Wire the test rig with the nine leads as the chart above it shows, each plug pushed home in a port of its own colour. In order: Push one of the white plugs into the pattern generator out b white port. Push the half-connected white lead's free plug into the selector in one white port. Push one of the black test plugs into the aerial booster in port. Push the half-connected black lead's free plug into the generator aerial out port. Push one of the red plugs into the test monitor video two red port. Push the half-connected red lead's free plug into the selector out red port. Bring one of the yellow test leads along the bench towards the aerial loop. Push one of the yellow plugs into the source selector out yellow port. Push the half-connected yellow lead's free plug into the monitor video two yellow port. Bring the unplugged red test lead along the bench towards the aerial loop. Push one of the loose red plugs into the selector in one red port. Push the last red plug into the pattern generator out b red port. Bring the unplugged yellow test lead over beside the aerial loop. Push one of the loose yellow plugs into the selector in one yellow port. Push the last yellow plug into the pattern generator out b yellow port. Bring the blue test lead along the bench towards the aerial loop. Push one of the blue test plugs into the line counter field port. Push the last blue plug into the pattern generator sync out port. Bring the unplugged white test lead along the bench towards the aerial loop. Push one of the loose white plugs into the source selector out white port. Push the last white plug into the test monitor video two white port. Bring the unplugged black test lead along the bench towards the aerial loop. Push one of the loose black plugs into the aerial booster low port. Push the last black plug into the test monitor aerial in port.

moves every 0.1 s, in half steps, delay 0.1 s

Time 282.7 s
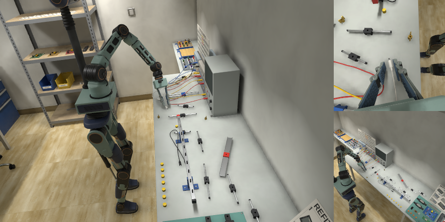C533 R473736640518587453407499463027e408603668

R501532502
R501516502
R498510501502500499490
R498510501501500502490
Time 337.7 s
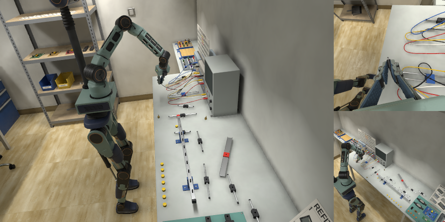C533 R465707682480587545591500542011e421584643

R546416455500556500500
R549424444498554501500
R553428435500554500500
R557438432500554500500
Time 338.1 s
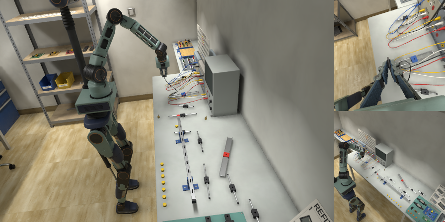C533 R475690672500587549600500501011e412571634

R558448429498554501500
R560466431498554501500
R563482434500554500500
R566498435500556500500
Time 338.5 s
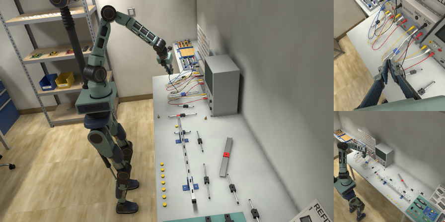C533 R488680656519587545592500460011e406564627

R568514437498556501500
R570530443498556501500
R570544445499556498500
R571558446499554498500
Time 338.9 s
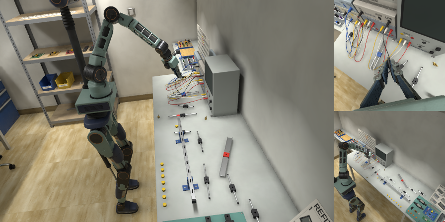C533 R503684643535588533567501426011e409567630

R573568446499554498500
R571572448498554501500
R572574450498556501500
R574572458499548498500
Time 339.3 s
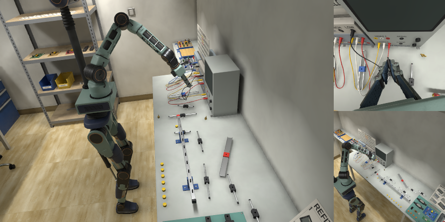C533 R519698631544588515532501405011e421579638

R574566466499538498500
R569556480499524498500
R563546494499512498500
R550534501
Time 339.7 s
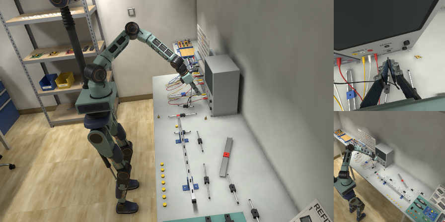C533 R535712625547588504507500400011e432596644

R536522503
R519512503
hold
R500500500500500500500
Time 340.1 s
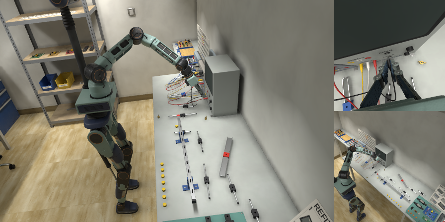C533 R541716625548588503507500400011e438605645

R498500501
hold
hold
hold
R510500499501502502500
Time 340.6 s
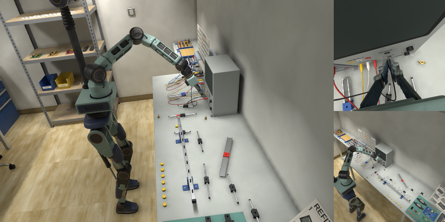C533 R541716625548588503506500400011e438605645

R518500499501504502500
R518502499
R515502500
R515498500500500500500
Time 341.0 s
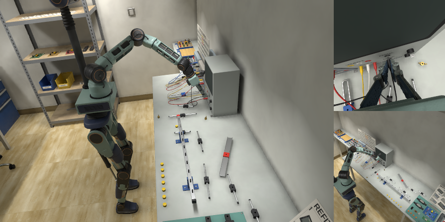C533 R544716625547588502505500400011e439608645

R517498502
R521498501499500498500
R523498502500500494500
R527496501
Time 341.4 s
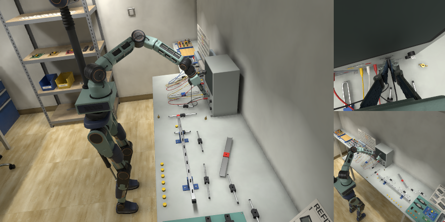C533 R546716625546589502505500400011e441611645

R525496502500500494500
hold
hold
R515496500500500494500
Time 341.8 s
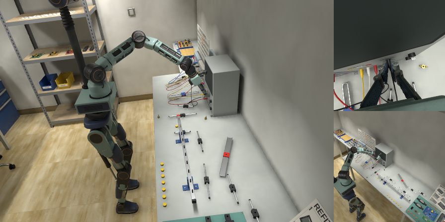C533 R547716625546589502505500400011e441612644

R506498500499500496500
R500498500499502498500
R498498501
R498500499
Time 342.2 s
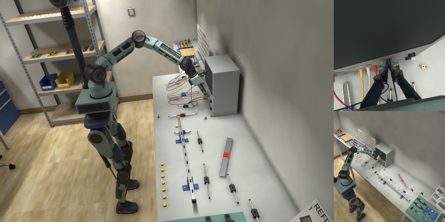C533 R547716625546589502505500400011e441611645

hold
R498498499500500500500
hold
R498498499500500500510
R498498499500500500509
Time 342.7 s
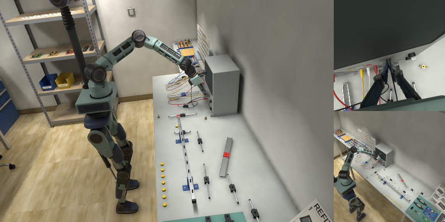C533 R547716625547588502505500400011e440610645

hold
hold
R499500502
R485486500
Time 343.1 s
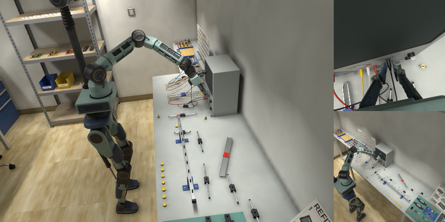C533 R547716625547588502505500400020e440610645

R468468498500500500530
R450448499
R437434498
R427424496
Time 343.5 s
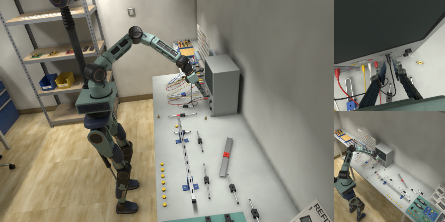C533 R540709625547588502505500400029e435602646

R418418494
R422422493
R434434494
R451454496
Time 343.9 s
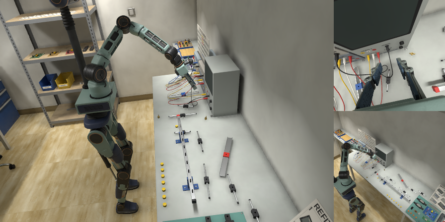C533 R524692624548588503505500400050e419584646

R467468498
R483484498499500502500
hold
hold
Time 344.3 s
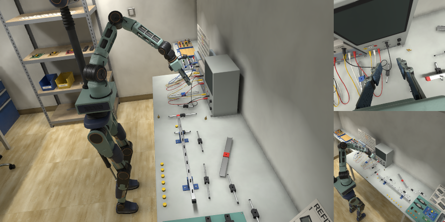C533 R516685623547588503505500400050e411578645

hold
hold
hold
hold
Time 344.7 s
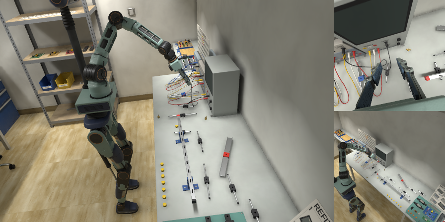C533 R516685623546589502505500400050e411578645

hold
hold
hold
hold
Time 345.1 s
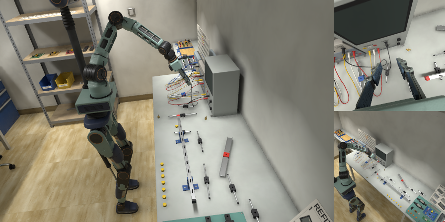C533 R516685623546589502505500400050e411578645

hold
hold
hold
hold
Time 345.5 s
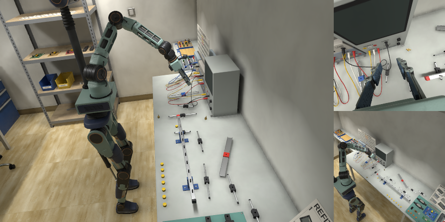C533 R516685623546589502505500400050e411578645

done
